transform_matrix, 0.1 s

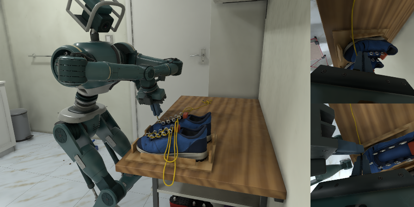R 393 -87 111, 5 39 -92, 100 -8 1, 4. L 389 -56 109, 62 -22 -75, 78 8 62, 4. Base. Camera 802 -1015 435, -39 88 -27, 92 40 -3
right matrix: 0.071 0.996 0.045 0.393 0.919 -0.083 0.386 -0.087 0.388 0.014 -0.922 0.111; gripper: 0.004
left matrix: 0.080 0.780 0.621 0.389 0.971 0.079 -0.224 -0.056 -0.224 0.621 -0.751 0.109; gripper: 0.004
base: 0.000 0.000 0.000

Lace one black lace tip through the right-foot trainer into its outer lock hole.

right matrix: 0.072 0.996 0.047 0.393 0.919 -0.085 0.385 -0.087 0.388 0.015 -0.922 0.111; gripper: 0.000
left matrix: 0.081 0.780 0.620 0.389 0.971 0.078 -0.225 -0.056 -0.224 0.621 -0.752 0.109; gripper: 0.000
